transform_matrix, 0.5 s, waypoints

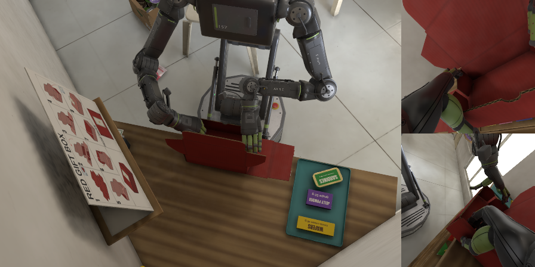R 444 -95 891, 1 0 -100, -22 98 0, 17, tips 16 34 123, 20 67 125, 4 64 125, -12 65 121, -27 62 109. L 439 118 885, 29 8 -95, -92 -24 -30, 96, tips 15 35 106, 21 -129 108, 5 -129 109, -13 -130 105, -30 -123 86. Base. Camera 1025 225 2315, -37 -19 -91, -25 96 -9
right matrix: -0.976 -0.218 0.010 0.444 -0.218 0.976 0.005 -0.095 -0.010 0.003 -1.000 0.891; gripper: 0.017; thumb: 0.016 0.034 0.123; index: 0.020 0.067 0.125; middle: 0.004 0.064 0.125; ring: -0.012 0.065 0.121; little: -0.027 0.062 0.109
left matrix: 0.252 -0.922 0.293 0.439 -0.968 -0.240 0.077 0.118 -0.001 -0.303 -0.953 0.885; gripper: 0.096; thumb: 0.015 0.035 0.106; index: 0.021 -0.129 0.108; middle: 0.005 -0.129 0.109; ring: -0.013 -0.130 0.105; little: -0.030 -0.123 0.086
base: 0.000 0.000 0.000

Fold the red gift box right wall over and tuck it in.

right matrix: -0.976 -0.219 0.010 0.443 -0.219 0.976 0.004 -0.095 -0.010 0.002 -1.000 0.894; gripper: 0.002; thumb: 0.017 0.051 0.117; index: 0.020 0.055 0.122; middle: 0.005 0.059 0.123
left matrix: 0.253 -0.925 0.283 0.439 -0.967 -0.241 0.077 0.118 -0.004 -0.293 -0.956 0.883; thumb: 0.015 0.036 0.106; middle: 0.004 -0.125 0.111; little: -0.030 -0.124 0.085
